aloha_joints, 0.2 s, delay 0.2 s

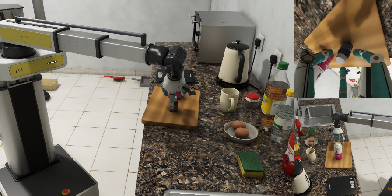R joints -23 188 188 25 -98 139, 728 402 90, -29 32 -90, -44 -88 -17, 59, tips 0 -38 147, 32 19 147, -33 18 147. Torso joints 742. Camera 1452 -389 665, -66 58 -47, 66 75 1
[-0.406, 0.188, 0.188, 0.430, -1.712, 2.430, 0.42, 0.000, -0.038, 0.147, 0.032, 0.019, 0.147, -0.033, 0.018, 0.147, 0.742]

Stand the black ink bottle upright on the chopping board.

[-0.406, 0.188, 0.188, 0.430, -1.712, 2.430, 0.42, 0.000, -0.038, 0.147, 0.032, 0.019, 0.147, -0.034, 0.019, 0.146, 0.790]
